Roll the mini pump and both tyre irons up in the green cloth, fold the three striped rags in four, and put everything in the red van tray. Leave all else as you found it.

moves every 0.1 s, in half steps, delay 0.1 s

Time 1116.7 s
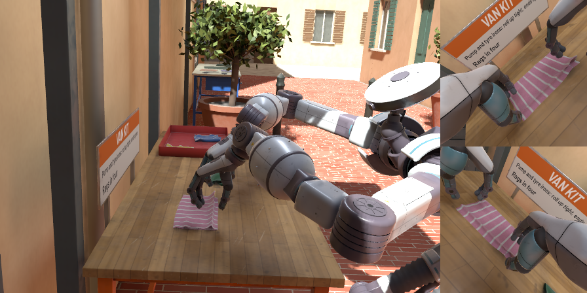C515 R504634626500600500405500468050t521523653i530593654m506593654e578582740 L498634573500600500595500468050t521477653i530407655m506407655e581603467

R495496496500488500500 L484496500502512501500
Lt500501500
hold
L501500498500500500500
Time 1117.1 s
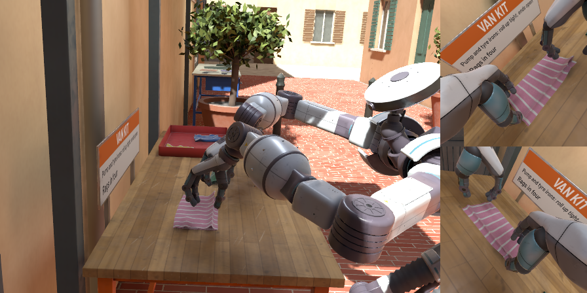C515 R504634625500600500407500462051t521522653i530594654m506594654e578582740 L496634573499600500593501463051t522478653i530406655m506406655e581603467

hold
hold
R500500497500492500500 L490500503500506500500
R501500496500486500500 L480500502500514500500
R498500493498478499500e502500501 L469502506501522498500
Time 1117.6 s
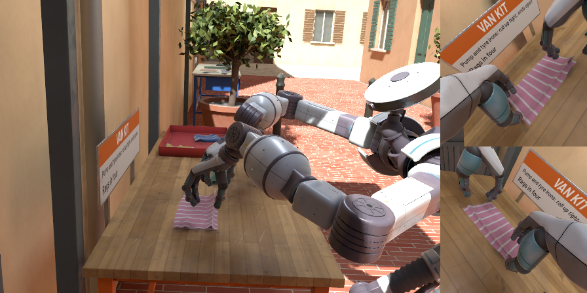C515 R504634625500600500409500459051t521522653i530594654m506594654e578583740 L495634573499600500592501460052t521478653i530406655m506406655e581604468

R496500489498472499500 L463502509500528500500
R496500486499470502500 L460502512500530500500
R497502485499470502500 L462502513500530500500
R497500485500470500500 L465500516500530500500
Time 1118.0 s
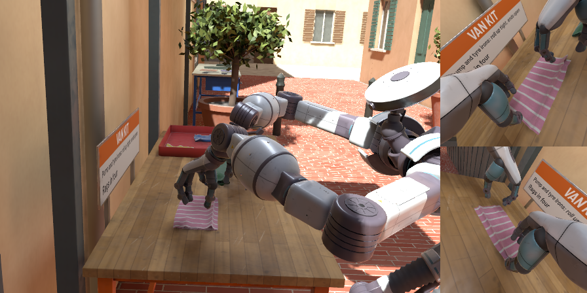C515 R503634622499600500419500441051t521522653i530594654m506594654e578584740 L487634575500600500581500442052t521478653i530406655m506406655e576605473

R498500483500470500500 L468498518500530500500
R495500483498470499500e490506490 L472500519500530500500e475498529
R494500482498470499500 L477502520500530500500
R494498482500470500500 L481500521500530500500
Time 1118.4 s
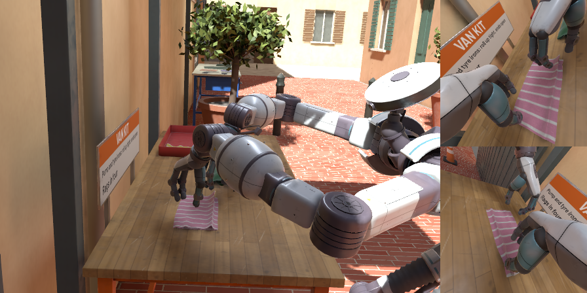C515 R502634619500600500435500424051t521522653i530594654m506594654e575586737 L480634579500600500566500425052t521478653i530406655m506406655e571606479

R495502481500470500500 L484500520500530500500
R495502478500470500500 L487502523500530500500
R493504477499470502500 L489502527501530498500
R492504471500470503500e477510471 L493506535501530498500
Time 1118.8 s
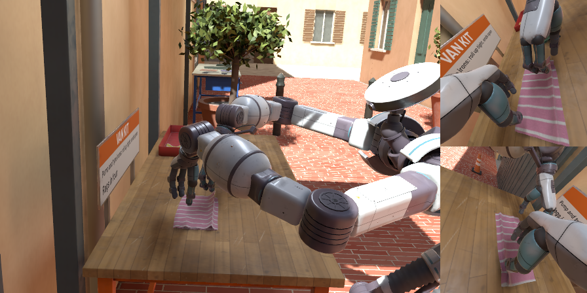C515 R501634614499600500454500411051t521522653i530594654m506594654e571589733 L477634584500600500546500411052t521478653i530406655m506406655e565608487

R494510469500470503500e475508467 L493510541501530498500
R492512468500470503500 L492512542501530498500
R490516467500470503500 L492514542501530498500
R491516470500470503500 L495516539500530497500
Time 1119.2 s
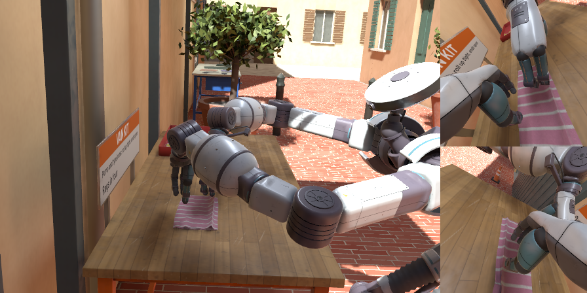C515 R499636607497600500476499403051t521522653i530594654m506594654e565593726 L475636593501600501524501403052t521478653i530406655m506406655e559610497

R491518475500470503500 L496518535500530497500
R492518481500474503500 L499518527501526498500e482502539
R493520487500480503500 L501520518501520498500
R495520491 L503520510500512500500
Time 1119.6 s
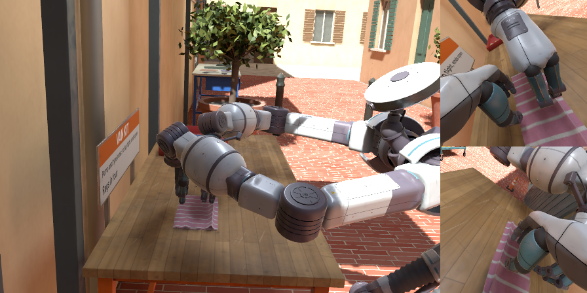C515 R497640602495600499497499400051t521522653i530594654m506594654e561597719 L475640600503600501504501400052t521478653i530406655m506406655e555611506

R495522493500496500500 L505524507
R495520496 L506520502
R497514498 L504514501
R498508499 L503506500
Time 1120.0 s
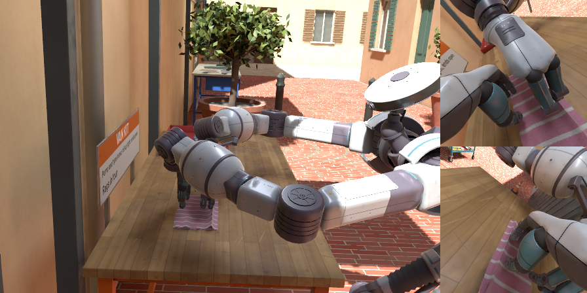C515 R496644601495600499501499400051t521522653i530594654m506594654e560600718 L476644601503600501500501400052t521478653i530406655m506406655e555614506

Re500494500
L500500500
hold
hold
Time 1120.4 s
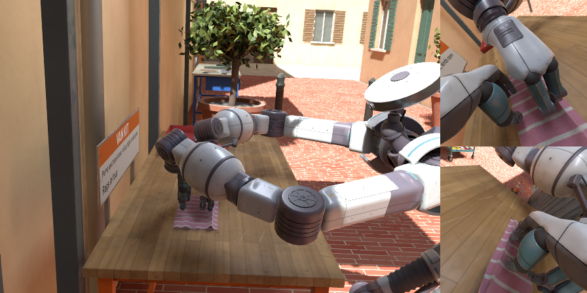C515 R496645601495600499501499400051t521522653i530594654m506594654e560599718 L476645601503600501500501400052t521478653i530406655m506406655e555614506

R500502500 L500504500
R499506502 L500506500
R499510502 L500510503
R499512502 L500512503
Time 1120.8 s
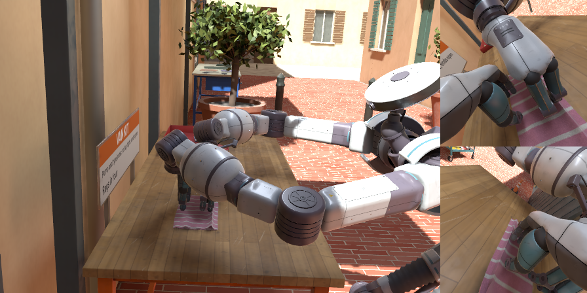C515 R496646601495600499501499400051t521522653i530594654m506594654e560600718 L476646601503600501500501400052t521478653i530406655m506406655e555615506

R499512502 L502514501
R498512503 L502514501
R498514503 L502514501
R499514502 L500512503
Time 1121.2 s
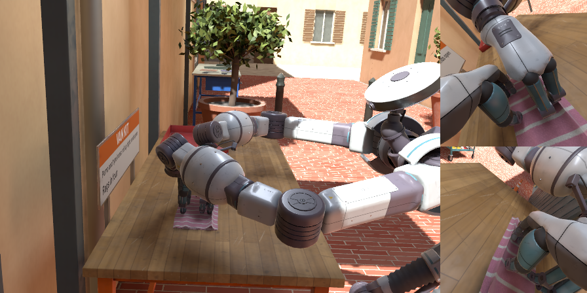C515 R495649602495600499501499400051t521522653i530594654m506594654e560602718 L476649602503600501500501400052t521478653i530406655m506406655e556616506

R499510502 L500510503
R499506502 L502508501
Lm500499500
Ri499500500
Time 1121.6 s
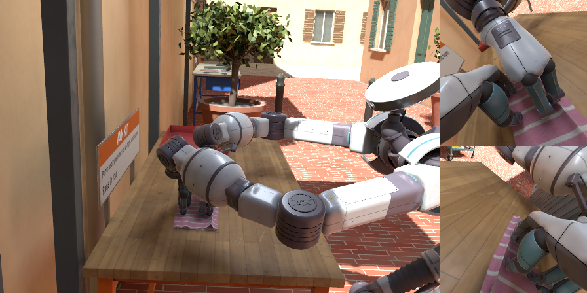C515 R495650602495600499501499400051t521522653i530594654m506594654e560603718 L476650602503600501500501400052t521478653i530406655m506406654e556617506

Rt500499501 Li499500500
Lm500499500
Rt500501500i500499500m500498500 Lt500498500i500502500m500501500
Rt500502500m500499500 Lt501497500
Rt500506499i500496500m500498500 Lt501494500i500504500m500502500
R500504500497500500500t501507499i500495500m500498500 Lt501492500i500504500m500502500
Lt501493499i500504499m500502499
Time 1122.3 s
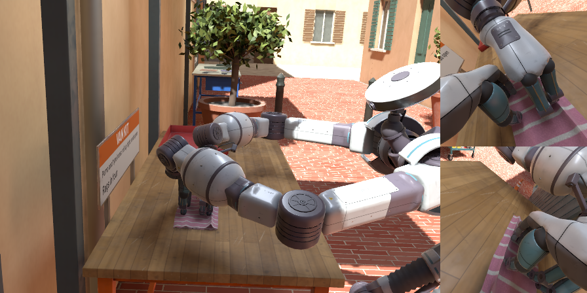C515 R495650602494600499501499400044t521527653i529591654m506592654e561603719 L477650602503600501500501400045t521475653i530410655m506408654e556617506

Rt501505500i500497500m500498500 Lt500494499i500504499m500503500
Rt500504500i500497500m500497500 Lt500495499m500503500
Rt500504500
Rt500504500i500497500m500497500 Lt500497500i500502500m500502500
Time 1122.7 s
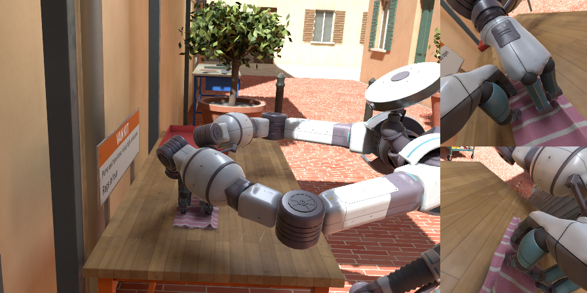C515 R495650602494600498501498400036t522531652i529587654m506589654e561603719 L477650602503600501500501400036t522469652i530414654m506411654e556617506

Rt500504500i500497500m500497500 Lt500497500
R498506499t500504499i500497499 Li500502500m500502500
Rt500504499i500496499m500497499 Lt500497500i500502500m500502500
Lm500502500
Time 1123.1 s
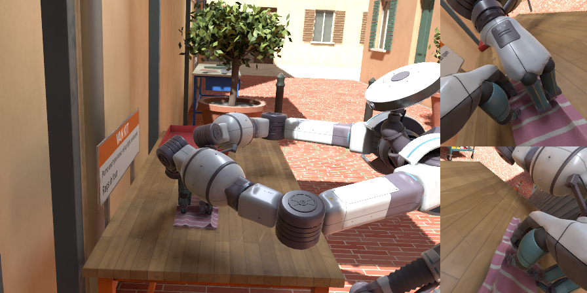C515 R495650602494600498501498400028t522536652i529583654m506585654e561603719 L477650602503600501500501400032t522467652i530416654m506414654e556617506

Rm500498500 Lt500497500i500502500m500502500
L499506502t500497500m500502500
Rt500502500 Li500502500
Ri500499500m500499500 Lt500497500m500502500
Lt500497500i500502500
Rt500502500i500498500m500499500 Lm500502500
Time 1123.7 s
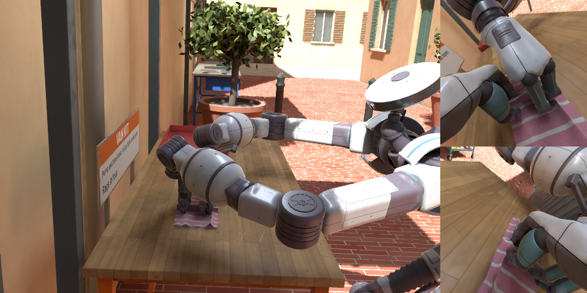C515 R495650602494600498501498400024t521538652i529582653m506583654e561603719 L477650602503600501500501400025t522464652i530420654m506417654e556617506

Rm500499500 Lt500497499i500502500m500502500
Rm500499500 Lt500497499i500502500m500502500
Rt501502500i500499500m500499500
Ri500499500m500499500 Lt500498500
Ri500498500m500499500 L498506499i500501500m500501500
Rm500499500
Rt500502500m500499500 Lt500498500i500501500
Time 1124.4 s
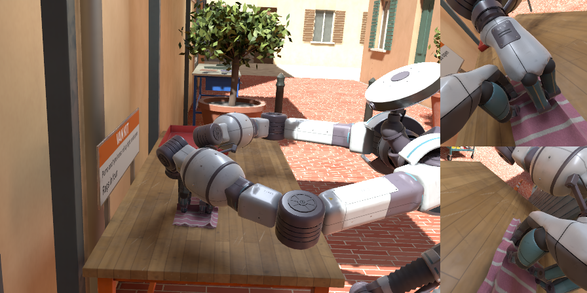C515 R495650602494600498501498400020t522540652i529579654m506581654e561603719 L476650602503600501500501400019t522461652i530422654m506419653e556617506

Rm500499500 Li500501500m500501500
Rt500503500i500498500m500498500 Lt500497499i500502499m500502500
Rt501506499i500496499m500497499 Lt500494499i500504499m500503500
Ri500495499m500497499 Lt500494499i500504499
R499504502t501505498m500497499 Lm500502500
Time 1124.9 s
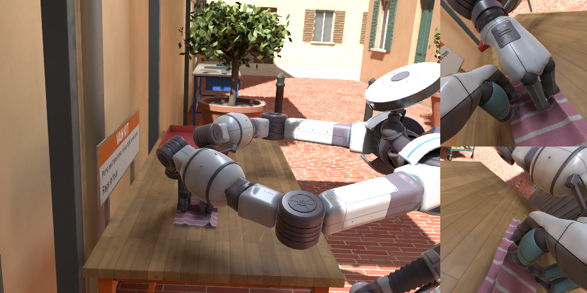C515 R495650602494600498501498400011t522545651i529575653m506578653e561603719 L476650602503600501500501400011t522456651i530426653m506422653e556617506

R499504502498500499500t500504499i500497500m500498500 L500506500503500500500t500496500i500503500m500502500
hold
Rm500499500 Lt500497499i500503500m500502500
R500504500497500500500t500503500i500498500m500498500 L500506500503500500500t500496499i500503499m500503500
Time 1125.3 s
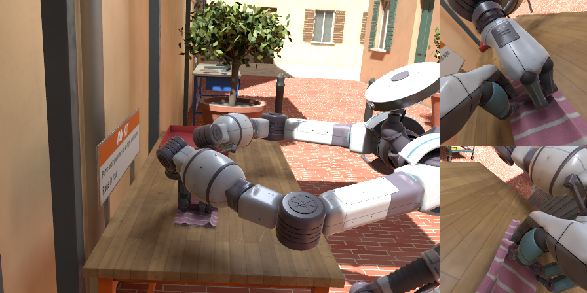C515 R495650602495600497501497400006t522548650i529573653m506576653e561604719 L477650602503600502500502400006t522453651i530428653m506425653e556618506

Ri500497500
Rm500498500 L498506499
R499506502t500504499i501496499m500498500 L497506500503500500500i500502500m500501500
R499506502498500499500m500498500 Lm500501500
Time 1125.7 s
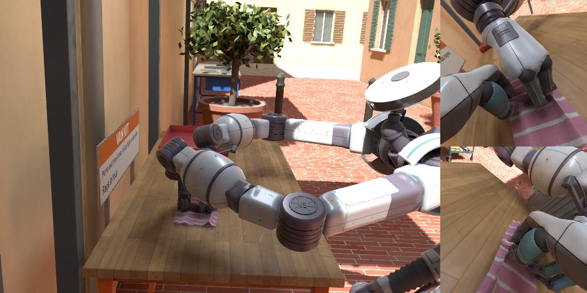C515 R495650602494600496501496400004t522549651i529572653m506574653e561604719 L476650602503600504500504400003t522451651i530429653m506427653e556619506

Rm500498500 Lt500497500i500503500m500501500
L500508500501500498500m500502500
Rt501504499i500496499 Lt500496499i500503499
Lt501495499i500504499m500502500
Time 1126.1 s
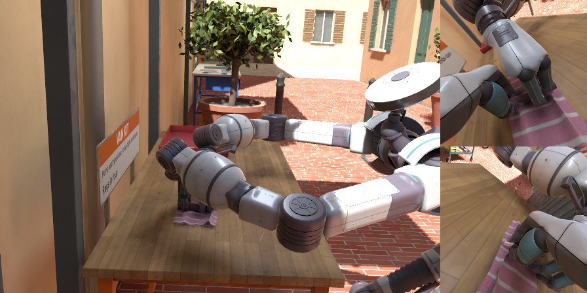C515 R495650602495600495501495400002t522549651i530571653m506572653e561605720 L477650602503600505500505400002t522451651i530430653m506428653e557619505

Rm500498500 Lm500502500
hold
Rt501505499 Lt501495498i500505498m500503499
Rt501507498i499494498m500498499 Lt501492498i500507498
R500506500500500500500t501510497i499492498m500497499 Lt501489496i499508497m500504498
Rt501510497 Li499509497
Ri500492497m500496498 Lt501489496m500504499
Rt502511496i500491497
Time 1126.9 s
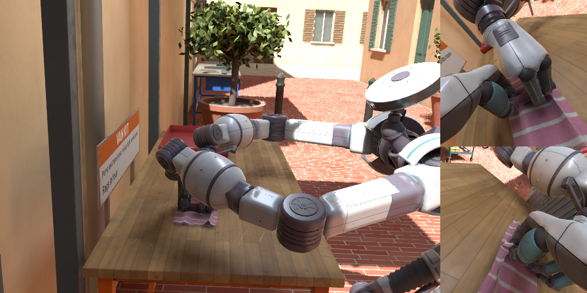C515 R495650602494600495501495400001t522549651i529571654m506571653e561605720 L477650602503600505500505400000t522451651i529430654m506430653e557619505

hold
hold
Lt502488496
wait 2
R499504502 L497506500
R499502502 L497504500
R499498502 L497500500
R499492502 L498494499
R500486500e502488504 L500488500m500504498
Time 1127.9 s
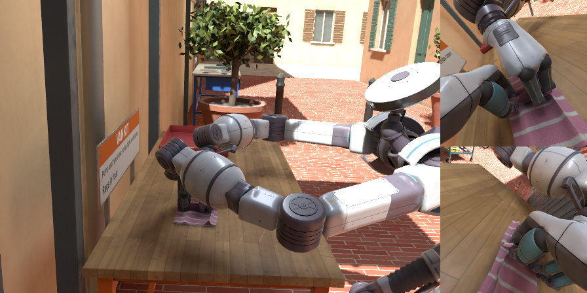C515 R495650602495600495501495400001t522550651i530570654m506571653e561604720 L476650602504600505500505400000t522451651i529430654m506430654e556619506

R500482500e500486503 L500482500e501486496
R500480500e500488500 L500480500i500510497
R500476500e502488501 L500476500
R500474500e500488500 L500476500
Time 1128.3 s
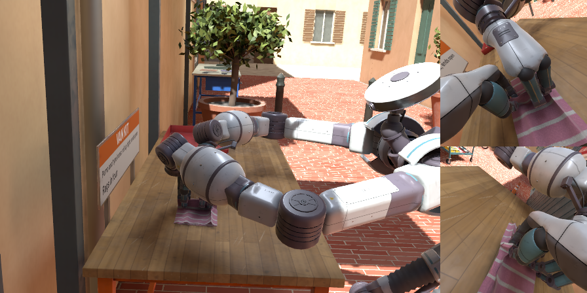C515 R495645602495600495501495400001t522550651i530570654m506571653e561602720 L477645602504600505500505400000t522451652i530431654m506431653e556616505

R500472500e500488500 L500474500t501487496
R500470500e500486500 L500472500
R500470500e502484501 L500468500
R501474498 L500472500m500504499
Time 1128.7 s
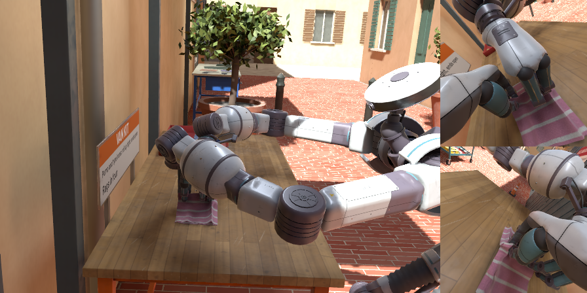C515 R495639602495600495501495400001t522550651i530570654m506571653e561598720 L477639602504600505500505400000t522451652i530430654m506431653e555612506

R501480498 L499480502t501487495i499510496
R500490500 L497492500
L498498499t501486495i500511496
hold
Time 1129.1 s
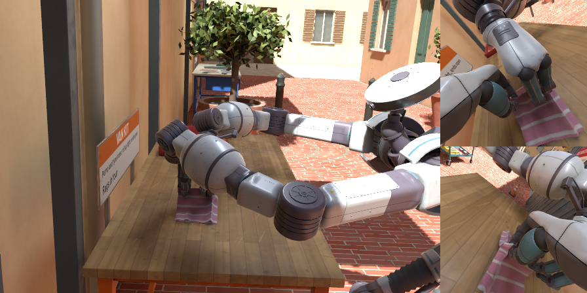C515 R495636602495600495501495400001t522550651i530570654m506571653e561597719 L476636602504600505500505400000t522451652i529431654m505431654e555611506

Lm501504498
hold
L500500500
R500494500 L500494500
R500486500 L500486500
R500476500 L500476500
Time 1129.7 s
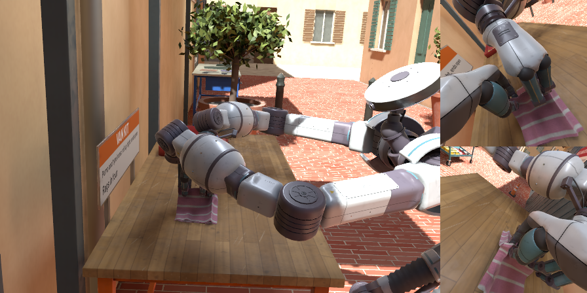C515 R495635602495600495501495400001t522550651i530570654m506571653e561597719 L476635602504600505500505400000t522451652i530431654m506431654e555610506

R500468500 L500468500
R500464500 L500464500
R500464500e500478497 L500464500
R500464500e501476498 L500464500
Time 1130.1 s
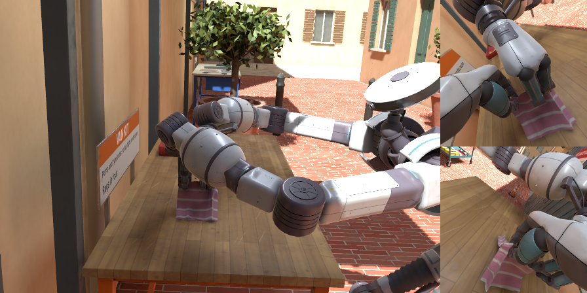C515 R495628602495600495501495400001t522550651i530570654m506571653e561593719 L476628602504600505500505400000t522451652i530431654m506431653e554607507

R501462498e501480498 L500462500
R500460500e501482498 L500460500
R500460500e501484498 L500462500
R500460500e499482494 L500460500
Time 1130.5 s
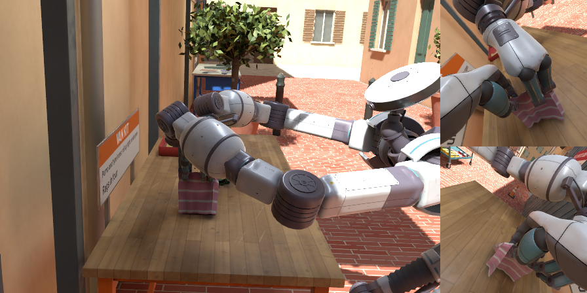C515 R495620602495600495501495400001t522550651i530570654m506571653e561589718 L477620602504600505500505400000t522451652i530431654m506431653e554603508

R500460500e499482494 L500458500
R500456500e501478496 L500456500502500501500
R500458500e501480496 L500460500
R500456500e502478497 L500456500
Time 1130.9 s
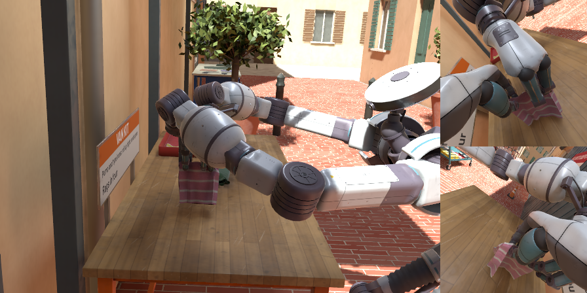C515 R495611602495600495501495400001t522550651i530570654m506571653e560584716 L477611602503600506500506400000t522451652i530431654m506431653e553598510

R500456500e499478492 L500456500
R500454500e501478493 L499454502
R500456500e501478493 L500454500
R500462500e502484497 L500464500
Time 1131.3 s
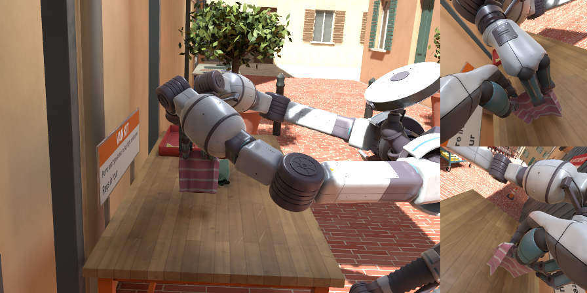C515 R495601602495600495501495400001t522550651i530570654m506571653e560580715 L476601602503600506500506400000t522451652i530431654m506431653e553592512

R500474500e501488496 L500476500e498478506
R500486500 L500486500e502486501
Le500494500
hold
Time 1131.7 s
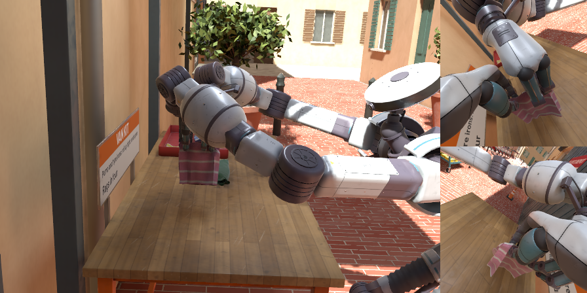C515 R496596602495600495501495400001t522550651i530570654m506571653e560578714 L477596602503600506500506400000t522451652i530431654m506431653e553589513

hold
hold
hold
hold
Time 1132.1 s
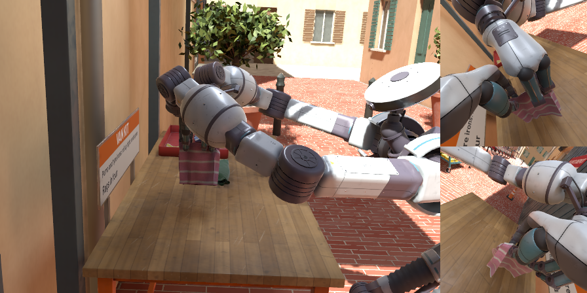C515 R495596602495600495501495400001t522550651i530570654m506571653e560578714 L477596602503600506500506400000t522451652i530431654m506431653e553589513

hold
hold
hold
hold
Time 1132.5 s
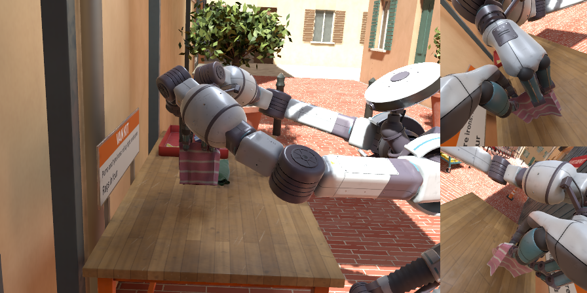C515 R495596602495600495501495400001t522550651i530570654m506571653e560578714 L477596602503600506500506400000t522451652i530431654m506431653e553589513

R500500500
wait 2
B500499500
B500498500
L499500502 B500496500
B500493500
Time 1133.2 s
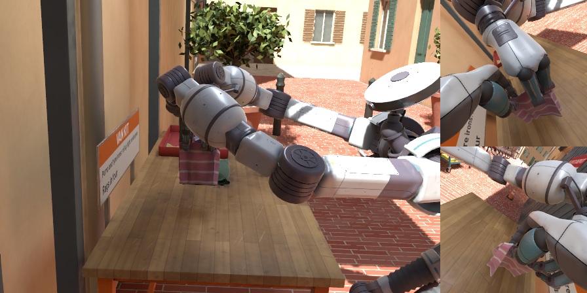C515 R495596602495600495501495400001t522550651i530570654m506571653e560578715 L477596602503600506500506400000t522451652i530431654m506431653e553589514

B500491500
B500490500
B500488500
B500486500
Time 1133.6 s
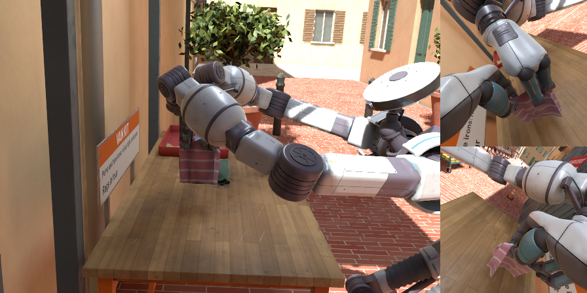C515 R495596607495600495501495400001t522550651i530570654m506571653e560578719 L477596606503600506500506400000t522451652i530431654m506431653e552589518

B500484500
B500482500
B499481501
B499479501
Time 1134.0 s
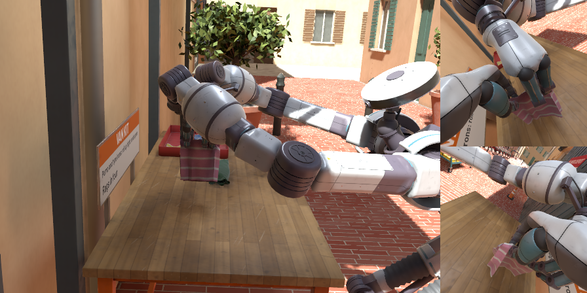C515 R495596614495600495501495400001t522550651i530570654m506571653e560578727 L477596614503600506500506400000t522451652i530431654m506431653e553589526

B500477500
B500476500
B500474500
B500472500
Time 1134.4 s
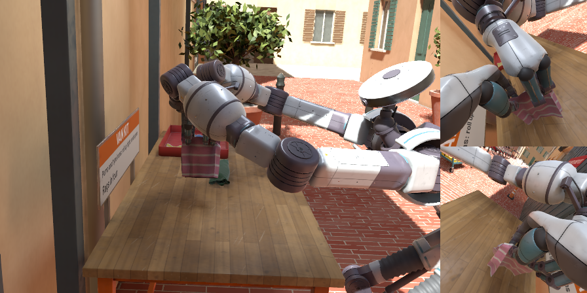C515 R496596624495600495501495400001t522550651i530570654m506571653e560578737 L477596623503600506501506400000t522451652i530431654m506431653e553589536

B500471500
B499470501
B499469501
B500467500
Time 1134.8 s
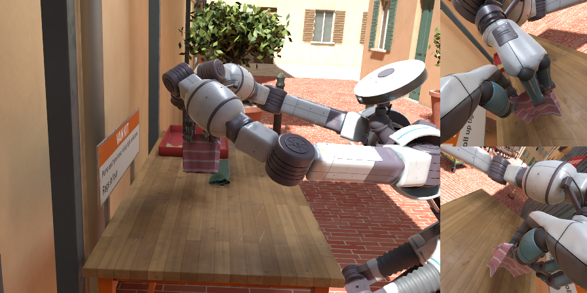C515 R496596636495600495501495400001t522550651i530570654m506571653e560578750 L477596636503600506501506400000t522451652i530431654m506431653e553589549

B500466500
B499465501
B499464501
B500463500
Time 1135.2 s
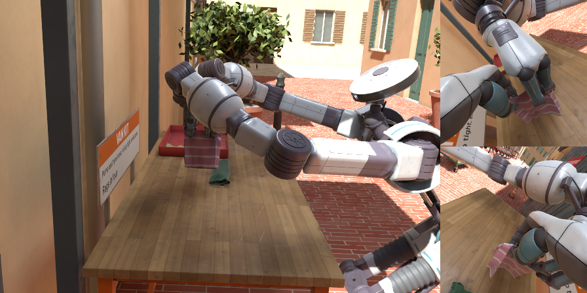C515 R496596651495600495501495400001t522550651i530570654m506571653e560578765 L477597651503600506501506400000t522451652i530431654m506431653e553589564

B500462500
B499462500
B499461501
B500461501
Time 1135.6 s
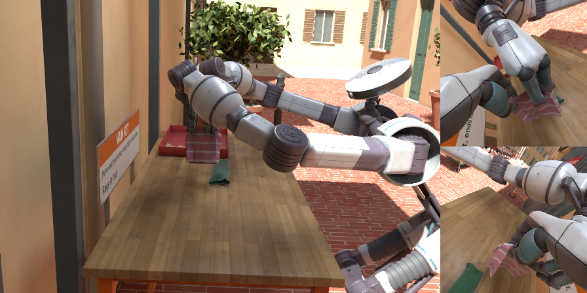C515 R496596668495600495501495400001t522550651i530570654m506571653e560578782 L477596668503600506501506400000t522451652i530431654m506431653e554589581

B500460501
B499460500
B499460500
B500460500
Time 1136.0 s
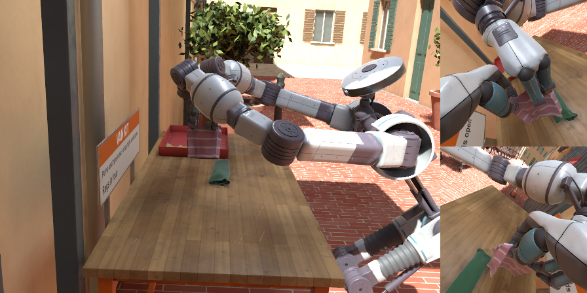C515 R496596685495600495501495400001t522550651i530570654m506571653e560578799 L477596685503600506501506400000t522451652i530431654m506431653e554589598

B500460501
B500460501
B499460500
B499460500
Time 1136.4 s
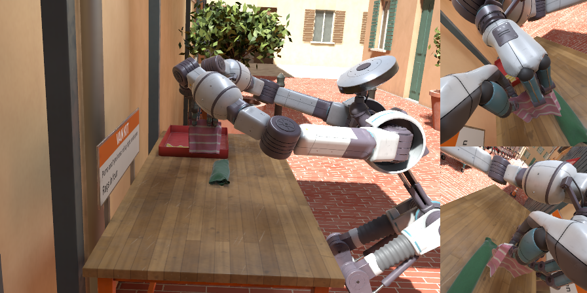C515 R496596702495600495502495400001t522550651i530570654m506571653e560578817 L477596702503600506501506400000t522451652i530431654m506431653e554589616

B499460500
B500461501
B500462501
B500462500
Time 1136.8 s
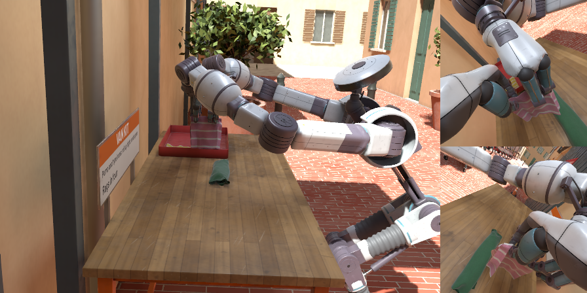C515 R496596720495600495502495400001t522550651i530570654m506571653e560578834 L477596719503600506501506400000t522451652i530431654m506431653e554589633

B499463500
B499464501
B500465501
B500466500
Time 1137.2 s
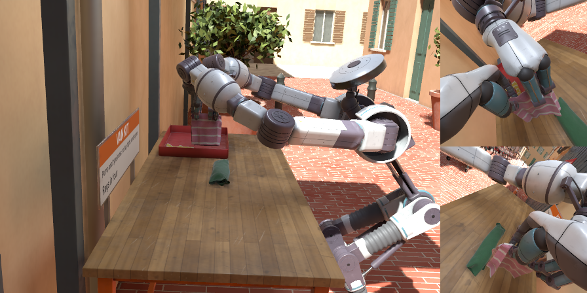C515 R496596736495600495502495400001t522550651i530570654m506571653e560578850 L477596735503600506501506400000t522451652i530431654m506431653e554589649

B500467500
B499468500
B499469500
B500471500
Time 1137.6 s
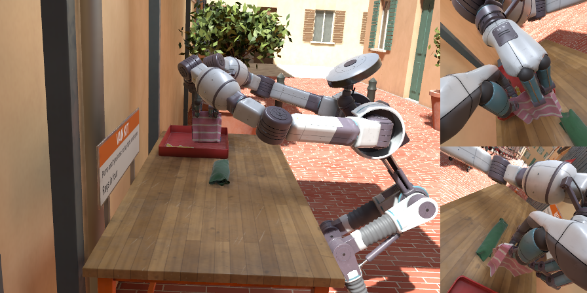C515 R496596750495600495502495400001t522550651i530570654m506571653e560578864 L477597749503600506502506400000t522451652i530431654m506431653e554589663

B500472501
B500474501
B500476500
B500477500
